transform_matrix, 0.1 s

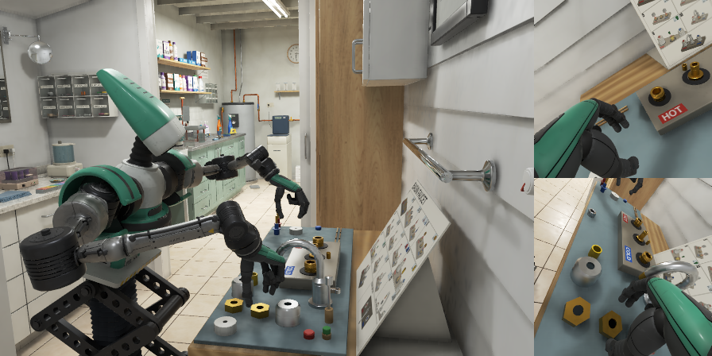R 506 -282 56, -1 0 -100, 39 92 0, 58, tips 15 10 124, 23 83 125, 6 84 125, -10 40 66, -22 39 60. L 506 200 111, 6 -12 -99, -100 -2 -6, 45, tips 15 -16 124, 24 -75 126, 6 -77 125, -10 -40 66, -21 -39 59. Base. Camera 713 -1161 470, -20 96 -17, 98 20 -2
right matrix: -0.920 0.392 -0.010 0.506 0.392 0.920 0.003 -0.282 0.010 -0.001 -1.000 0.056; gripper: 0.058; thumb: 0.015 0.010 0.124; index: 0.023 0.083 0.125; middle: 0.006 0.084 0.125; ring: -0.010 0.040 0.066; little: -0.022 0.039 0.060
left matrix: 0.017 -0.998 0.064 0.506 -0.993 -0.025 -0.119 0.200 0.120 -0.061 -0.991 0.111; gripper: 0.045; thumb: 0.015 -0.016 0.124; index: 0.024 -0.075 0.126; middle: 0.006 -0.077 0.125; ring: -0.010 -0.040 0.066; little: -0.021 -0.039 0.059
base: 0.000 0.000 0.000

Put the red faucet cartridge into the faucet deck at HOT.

right matrix: -0.920 0.392 -0.010 0.506 0.392 0.920 0.002 -0.282 0.010 -0.002 -1.000 0.056; gripper: 0.059; thumb: 0.015 0.009 0.124; index: 0.023 0.084 0.125; middle: 0.006 0.083 0.126; ring: -0.010 0.040 0.065; little: -0.021 0.039 0.060
left matrix: -0.131 -0.990 0.055 0.481 -0.988 0.125 -0.092 0.252 0.084 -0.067 -0.994 0.113; gripper: 0.036; thumb: 0.015 -0.020 0.124; index: 0.024 -0.070 0.126; middle: 0.006 -0.072 0.125
